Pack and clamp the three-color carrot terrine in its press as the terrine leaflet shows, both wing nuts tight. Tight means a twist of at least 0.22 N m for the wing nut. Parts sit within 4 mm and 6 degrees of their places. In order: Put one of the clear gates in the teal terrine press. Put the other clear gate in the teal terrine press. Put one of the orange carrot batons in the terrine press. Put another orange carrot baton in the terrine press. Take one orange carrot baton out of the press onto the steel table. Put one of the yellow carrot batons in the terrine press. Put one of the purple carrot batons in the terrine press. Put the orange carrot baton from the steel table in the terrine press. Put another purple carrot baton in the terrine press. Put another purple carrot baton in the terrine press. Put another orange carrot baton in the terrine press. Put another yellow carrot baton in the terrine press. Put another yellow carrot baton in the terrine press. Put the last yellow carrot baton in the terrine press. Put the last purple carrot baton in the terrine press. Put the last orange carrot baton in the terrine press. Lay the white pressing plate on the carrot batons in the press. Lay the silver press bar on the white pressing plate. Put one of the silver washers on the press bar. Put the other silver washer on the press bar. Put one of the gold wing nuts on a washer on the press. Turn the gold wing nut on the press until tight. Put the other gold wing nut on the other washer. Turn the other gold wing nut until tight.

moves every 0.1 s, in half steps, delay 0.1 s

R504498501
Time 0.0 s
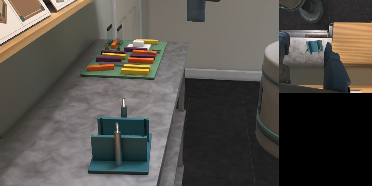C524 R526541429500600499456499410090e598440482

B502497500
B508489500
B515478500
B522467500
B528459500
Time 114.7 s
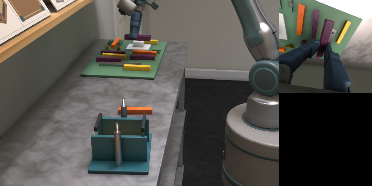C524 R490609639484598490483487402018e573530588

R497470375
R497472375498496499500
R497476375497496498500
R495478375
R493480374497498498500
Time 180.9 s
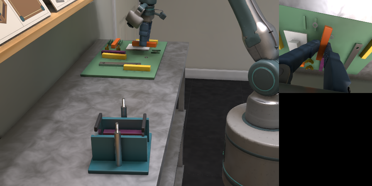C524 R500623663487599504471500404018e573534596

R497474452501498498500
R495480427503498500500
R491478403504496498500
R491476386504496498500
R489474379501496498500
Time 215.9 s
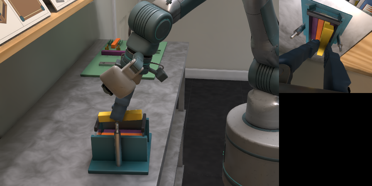C524 R484610464466594502493500400019e575530525

hold
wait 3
R503502502500498500500
R505506504
R505508504
R502506501
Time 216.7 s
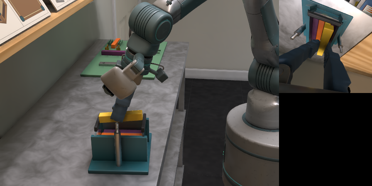C524 R484611465466594502494500400019e575530525

R496504502
R493502502
R496500502500500503500
R500498500502500507500
R502498501501500511500
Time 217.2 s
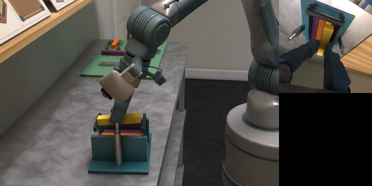C524 R483613465466594502494500400019e574530525

R502500501500500510500
R504502501501500508500
R504504501501500506500
R504510501
R506514502
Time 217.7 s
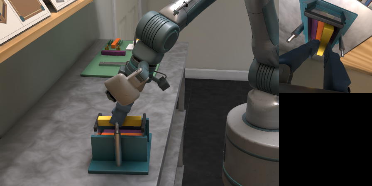C524 R483614465458591503493500400019e577529525

R504526501
R503534500
R503536500
R504530501
R503516502499498502500
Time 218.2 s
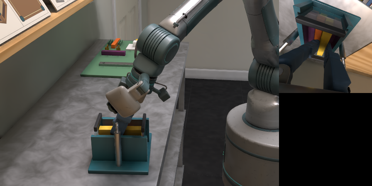C524 R483623465458591503493500400019e575530524

hold
R503498502500500500500
hold
R503498500
R503498500500500500510
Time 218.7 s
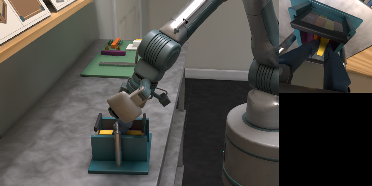C524 R483625465458591503494500400019e575530523

R503498500500500500505
hold
hold
R504490501
R508476499500502500500
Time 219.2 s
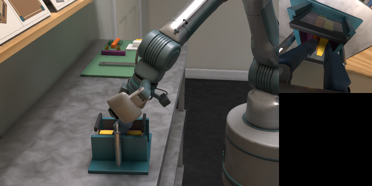C524 R483625465458591503494500400024e575530523

R510468497
R508470499
R505480507503500500483
R504488521508500499500
R503494535516500500500
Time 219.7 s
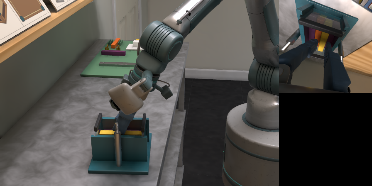C524 R485619465458591504493501400024e577529524

R505496545521500499500
R505502542521500499500
R504516527513502500500
R503522505503502500500
R503516487492500501500
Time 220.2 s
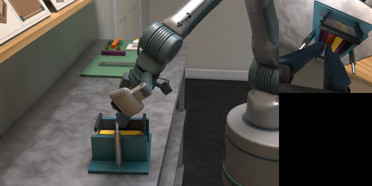C524 R485621474459590517493516402003e576529524

R502508476483500502500
R501504473482500501500
R500500477486500502500
hold
R504498498497500500500
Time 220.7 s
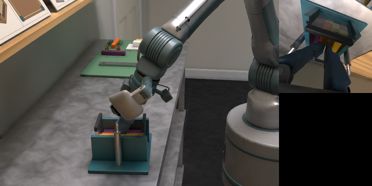C524 R485624469458591507493505400003e576529524

hold
hold
R503496502
R502492507
R504482508498498499500
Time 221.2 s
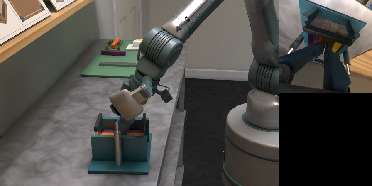C524 R485624469458591506493503400003e576529525

R505472504499500494500
R504466498497502485500
R505466494496500473500
R506462492495500468500
R509460492494500469500
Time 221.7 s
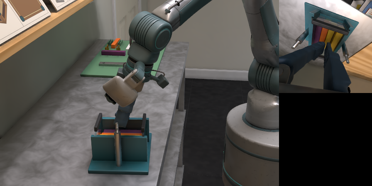C524 R485616469471596504493502400003e575529526

R510464500496500476500
R512468514498502486500
R516462538
R518450563503502500500
R520448590503502500500
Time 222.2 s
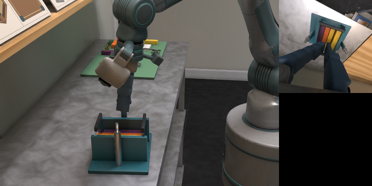C524 R488606473486599502492501400003e572530527

R522458607504502498500
R522468620504502498500
R519478623503504500505
R517488626503504500500
R517496626503502500504
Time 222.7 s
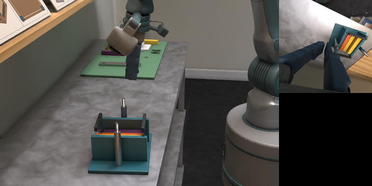C524 R493598504486599504490502401007e584522542

R515500625503502500500
R514502626503502500503
R514506626503502500500
R513510625
R513512625503502500500
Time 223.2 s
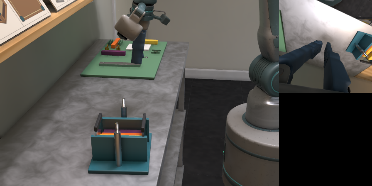C524 R496599538486599504489503401011e595519553

R513512625502504501504
R513512625
R513512625503502500500
R513516625501502498500
R513516625501502498505
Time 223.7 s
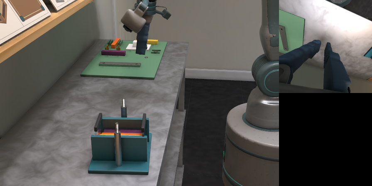C524 R499603571486599504487503401015e600518558

R510516626
R510516626502502501500
R511516624502504501500
R511516624503504500504
R510518626
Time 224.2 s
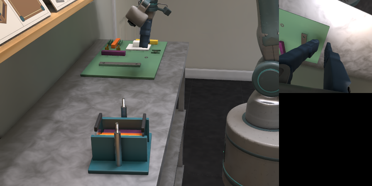C524 R501607605486599503485501401024e595519564

R510520626503502500500
R510518626500502500500
R510518626500502500500
R510518626
R509518623503504500500
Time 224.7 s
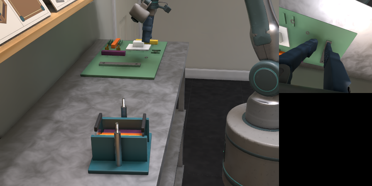C524 R504613639487599503483500401024e585523577

R509518623
R509518623
R511518624502502501500
R510520626
R508520624501502498500
